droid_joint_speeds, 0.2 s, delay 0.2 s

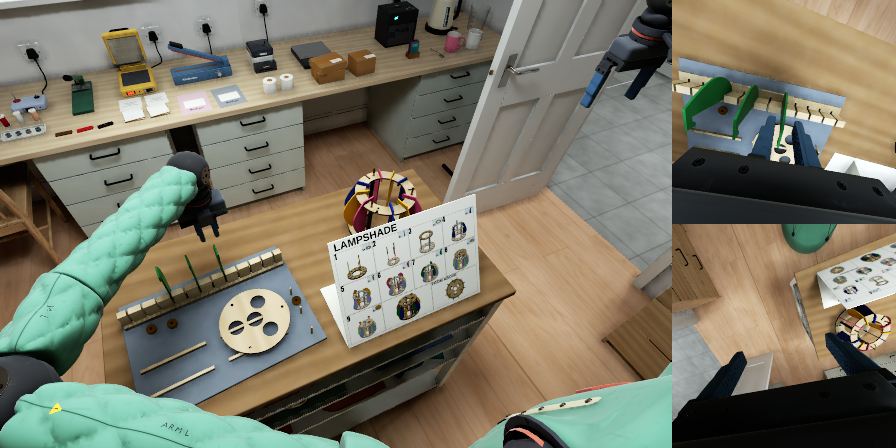R joints 144 63 -122 112 -63 98 -136, 630 -391 536, 0 0 -100, 0 100 0, 110. L joints 100 65 -107 96 93 -81 -138, 785 500 199, 0 0 -100, 19 -98 0, 24. Torso joints 750. Base. Camera 107 410 970, 61 -22 -76, -31 -95 3

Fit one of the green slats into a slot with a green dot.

[0.00, 0.00, 0.00, 0.00, 0.00, 0.00, 0.00, 0.00, -0.05, -0.01, -0.01, 0.00, -0.02, 0.05, 0.01, 0.78, 0.000, 0.000, 0.000, 0.00]
